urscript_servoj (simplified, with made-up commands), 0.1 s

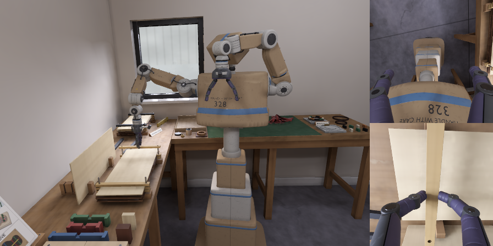R joints 33 118 -79 117 -41 3 85, 114 -586 125, 3 0 -100, 99 15 3, 15, tips 0 -15 145, 0 17 146. L joints 164 -19 -128 78 -9 77 -44, 279 -51 465, 0 0 -100, 0 -100 0, 126, tips 0 75 146, 0 -74 147. Torso joints 618. Base. Camera 1427 5 688, -94 -20 -29, -20 98 -5
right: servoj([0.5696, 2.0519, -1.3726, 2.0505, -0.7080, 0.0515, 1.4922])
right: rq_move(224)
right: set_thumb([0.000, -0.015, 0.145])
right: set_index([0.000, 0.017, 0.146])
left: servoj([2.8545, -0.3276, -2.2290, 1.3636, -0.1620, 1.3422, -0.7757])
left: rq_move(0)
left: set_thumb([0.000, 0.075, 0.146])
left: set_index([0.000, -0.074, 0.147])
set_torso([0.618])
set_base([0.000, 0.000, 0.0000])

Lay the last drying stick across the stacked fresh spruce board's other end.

right: servoj([0.5640, 2.0039, -1.4144, 2.0188, -0.6697, 0.0225, 1.4817])
right: rq_move(254)
right: set_thumb([0.000, 0.010, 0.132])
right: set_index([0.000, -0.022, 0.123])
